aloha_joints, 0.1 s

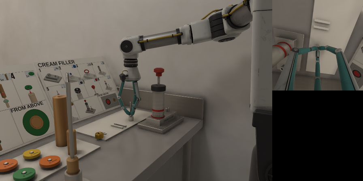R joints 69 56 -82 83 79 -79 45, 607 -436 46, 0 0 -100, 95 -31 0, 4, tips 0 -8 200, 7 5 200, -7 4 199. Torso joints 459. Base. Camera 1 391 371, 56 -80 -22, -82 -57 0
[1.198, 0.973, -1.423, 1.445, 1.373, -1.380, 0.786, 0.02, 0.000, -0.008, 0.200, 0.007, 0.005, 0.200, -0.007, 0.004, 0.199, 0.459, 0.000, 0.000, 0.000]

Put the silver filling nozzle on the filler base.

[1.240, 0.997, -1.405, 1.449, 1.399, -1.432, 0.655, 0.00, 0.000, -0.002, 0.197, -0.001, -0.001, 0.197, -0.002, 0.001, 0.197, 0.459, 0.000, 0.000, 0.000]
